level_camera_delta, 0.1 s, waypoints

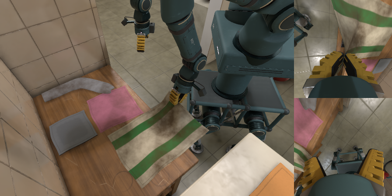R -33 474 758, 0 100 0, 16 0 99, 87. L 110 585 487, -27 94 -19, -77 -33 -54, 1. Camera 1231, -2 76 65, 100 3 0

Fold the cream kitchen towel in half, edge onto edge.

R500500500 L506487508506500493501
